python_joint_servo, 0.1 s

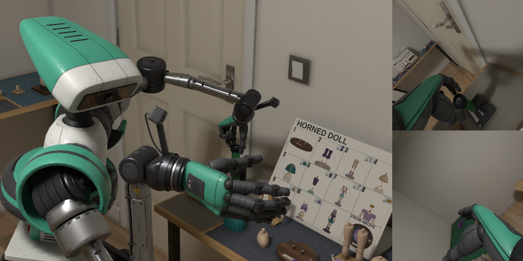R joints 47 34 32 136 22 -96 96, 453 -441 544, 97 24 -3, 24 -97 -5, 96, tips 15 -12 123, 21 106 124, 4 106 125, -13 107 122, -28 104 102. L joints 116 64 -113 94 73 -110 140, 484 447 171, 2 -1 -100, 41 -91 1, 45, tips 16 -17 125, 23 -77 126, 6 -76 125, -10 -41 66, -22 -39 59. Torso joints 207. Base. Camera 319 -1278 1003, 2 91 -41, 100 -2 0
right.servo_j([0.821, 0.595, 0.550, 2.370, 0.385, -1.669, 1.680])
right.gripper.move(0.096)
right.move_thumb(0.015, -0.012, 0.123)
right.move_index(0.021, 0.106, 0.124)
right.move_middle(0.004, 0.106, 0.125)
right.move_ring(-0.013, 0.107, 0.122)
right.move_little(-0.028, 0.104, 0.102)
left.servo_j([2.021, 1.121, -1.965, 1.636, 1.277, -1.912, 2.446])
left.gripper.move(0.045)
left.move_thumb(0.016, -0.017, 0.125)
left.move_index(0.023, -0.077, 0.126)
left.move_middle(0.006, -0.076, 0.125)
left.move_ring(-0.010, -0.041, 0.066)
left.move_little(-0.022, -0.039, 0.059)
torso.move(0.207)
base.move(0.000, 0.000, 0.000)

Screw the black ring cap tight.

right.servo_j([0.820, 0.594, 0.551, 2.370, 0.386, -1.669, 1.680])
left.servo_j([1.966, 1.045, -1.922, 1.483, 1.399, -1.998, 2.633])
left.move_thumb(0.016, -0.016, 0.125)
left.move_ring(-0.010, -0.040, 0.065)
left.move_little(-0.021, -0.039, 0.059)
